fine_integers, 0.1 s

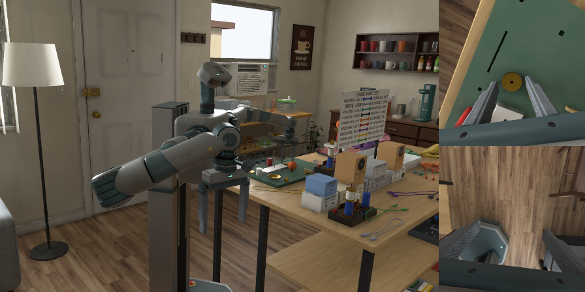R 285 -543 234, 0 -1 -100, -63 -78 0, 128. L 334 865 45, -1 0 -100, 100 3 -1, 56. Base. Camera 535 -1494 712, -26 93 -24, 96 28 3
28496,-54295,23410,29570,-10469,46,12800,33405,86463,4475,-21863,-22542,93,5566,0,0,0

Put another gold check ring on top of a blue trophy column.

28508,-54287,23411,29567,-10470,42,12800,33374,86461,3221,-21856,-22551,74,5566,-4,11,3
